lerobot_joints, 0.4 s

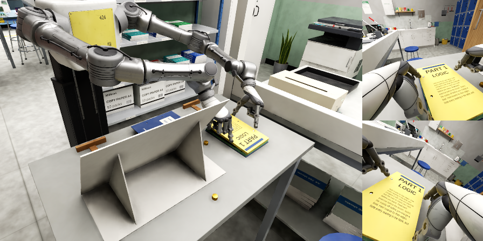R joints 80 17 -73 58 -137 70 -97, 769 56 40, 8 7 -99, 96 -29 6, 69, tips 9 -7 133, 17 107 136, 7 47 81, -11 43 72. L joints 57 47 -55 73 87 -40 24, 804 206 43, -9 -51 -85, -98 21 -3, 73, tips 9 10 132, 16 -112 134, 6 -47 81, -11 -43 71. Torso joints 722. Base. Camera 1054 -636 565, -48 69 -55, 81 59 4
{"right_j1.pos": 80.3, "right_j2.pos": 17.4, "right_j3.pos": -73.2, "right_j4.pos": 58.2, "right_j5.pos": -136.8, "right_j6.pos": 70.1, "right_j7.pos": -97.1, "right_grip.pos": 66, "right_thumb_x.pos": 9.2, "right_thumb_y.pos": -7.4, "right_thumb_z.pos": 132.7, "right_index_x.pos": 16.6, "right_index_y.pos": 107.5, "right_index_z.pos": 135.7, "right_middle_x.pos": 6.5, "right_middle_y.pos": 47.2, "right_middle_z.pos": 80.6, "right_ring_x.pos": -10.9, "right_ring_y.pos": 43.4, "right_ring_z.pos": 71.5, "left_j1.pos": 56.9, "left_j2.pos": 46.9, "left_j3.pos": -54.9, "left_j4.pos": 73.2, "left_j5.pos": 86.7, "left_j6.pos": -40.1, "left_j7.pos": 24.0, "left_grip.pos": 70, "left_thumb_x.pos": 8.9, "left_thumb_y.pos": 9.6, "left_thumb_z.pos": 132.5, "left_index_x.pos": 16.5, "left_index_y.pos": -111.8, "left_index_z.pos": 134.4, "left_middle_x.pos": 6.5, "left_middle_y.pos": -47.2, "left_middle_z.pos": 80.6, "left_ring_x.pos": -10.9, "left_ring_y.pos": -43.5, "left_ring_z.pos": 71.5, "t1.pos": 721.8, "forward.pos": 0.0, "left.pos": 0.0, "turn_left.pos": 0.0}

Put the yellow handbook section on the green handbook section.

{"right_j1.pos": 80.6, "right_j2.pos": 16.5, "right_j3.pos": -73.1, "right_j4.pos": 57.4, "right_j5.pos": -136.9, "right_j6.pos": 70.6, "right_j7.pos": -96.1, "right_grip.pos": 65, "right_thumb_x.pos": 9.5, "right_thumb_y.pos": -6.0, "right_thumb_z.pos": 133.0, "right_index_x.pos": 16.6, "right_index_y.pos": 112.1, "right_index_z.pos": 133.9, "right_middle_x.pos": 6.3, "right_middle_y.pos": 46.9, "right_middle_z.pos": 81.1, "right_ring_x.pos": -10.3, "right_ring_y.pos": 43.1, "right_ring_z.pos": 71.3, "left_j1.pos": 56.6, "left_j2.pos": 47.0, "left_j3.pos": -55.2, "left_j4.pos": 73.9, "left_j5.pos": 85.5, "left_j6.pos": -39.3, "left_j7.pos": 26.3, "left_grip.pos": 66, "left_thumb_x.pos": 10.0, "left_thumb_y.pos": 4.9, "left_thumb_z.pos": 133.5, "left_index_x.pos": 16.4, "left_index_y.pos": -112.0, "left_index_z.pos": 134.5, "left_middle_x.pos": 6.2, "left_middle_y.pos": -46.9, "left_middle_z.pos": 81.1, "left_ring_x.pos": -10.3, "left_ring_y.pos": -43.2, "left_ring_z.pos": 71.3, "t1.pos": 721.8, "forward.pos": -0.2, "left.pos": 0.0, "turn_left.pos": 0.0}
